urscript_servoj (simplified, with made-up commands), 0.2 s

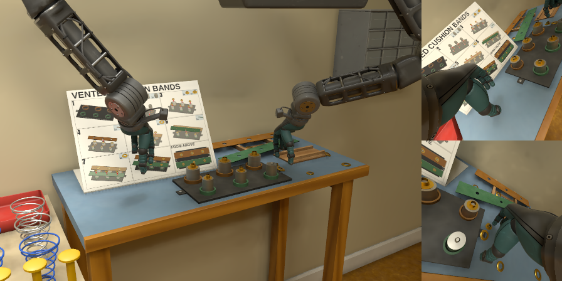R joints -27 34 -51 115 -33 -61 74, 177 -116 49, -11 0 -99, 99 -5 -11, 52, tips 15 1 124, 15 91 124, 6 44 74, -10 40 66. L joints -12 87 -81 125 -64 -42 121, 111 332 110, -1 -1 -100, -94 34 0, 51, tips 15 -14 125, 24 -80 125, 7 -80 125, -10 -40 66. Torso joints 635. Base. Camera -888 511 500, 89 -32 -31, -34 -94 0
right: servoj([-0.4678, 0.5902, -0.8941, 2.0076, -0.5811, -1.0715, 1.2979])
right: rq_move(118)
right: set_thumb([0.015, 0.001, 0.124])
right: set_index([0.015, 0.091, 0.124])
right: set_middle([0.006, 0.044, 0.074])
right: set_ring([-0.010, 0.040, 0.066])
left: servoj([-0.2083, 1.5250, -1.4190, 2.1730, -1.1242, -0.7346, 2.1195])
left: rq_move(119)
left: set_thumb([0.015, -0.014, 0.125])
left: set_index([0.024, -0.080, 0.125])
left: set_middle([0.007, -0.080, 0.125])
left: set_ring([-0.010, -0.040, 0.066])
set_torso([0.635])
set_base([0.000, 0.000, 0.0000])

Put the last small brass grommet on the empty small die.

right: servoj([-0.4195, 0.6557, -0.9184, 1.9934, -0.5469, -0.9530, 1.2244])
right: rq_move(166)
right: set_thumb([0.015, 0.014, 0.109])
right: set_index([0.016, 0.078, 0.107])
left: servoj([-0.2084, 1.5258, -1.4191, 2.1730, -1.1248, -0.7346, 2.1203])
left: rq_move(120)
left: set_thumb([0.015, -0.013, 0.125])
left: set_ring([-0.010, -0.040, 0.065])
set_base([0.000, 0.000, -0.0002])
